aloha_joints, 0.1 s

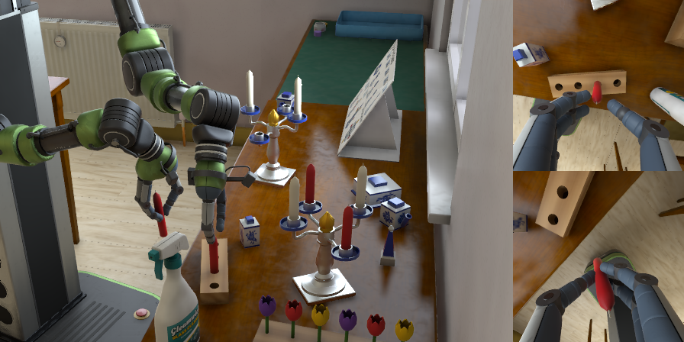R joints -8 -8 119 32 -85 129, 430 -112 823, 0 1 -100, -44 -90 -1, 3, tips 0 -10 144, 12 11 146, -12 9 146. L joints -34 33 68 24 -69 142, 590 -168 854, 0 0 -100, 35 -94 0, 24, tips 0 21 146, 12 -20 146, -12 -20 146. Torso joints 597. Base. Camera 1174 -1132 1578, -40 79 -47, 89 45 0
[-0.588, 0.583, 1.188, 0.415, -1.207, 2.477, 0.19, 0.000, 0.021, 0.146, 0.012, -0.020, 0.146, -0.012, -0.020, 0.146, -0.143, -0.140, 2.069, 0.564, -1.492, 2.256, 0.03, 0.000, -0.010, 0.144, 0.012, 0.011, 0.146, -0.012, 0.009, 0.146, 0.597, 0.000, 0.000, 0.000]

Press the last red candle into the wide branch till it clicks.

[-0.588, 0.574, 1.092, 0.439, -1.107, 2.418, 0.18, 0.000, 0.019, 0.145, 0.012, -0.018, 0.146, -0.012, -0.018, 0.146, -0.143, -0.140, 2.069, 0.564, -1.492, 2.256, 0.00, 0.000, 0.008, 0.135, 0.012, -0.004, 0.140, -0.012, -0.008, 0.139, 0.597, 0.000, 0.000, 0.000]
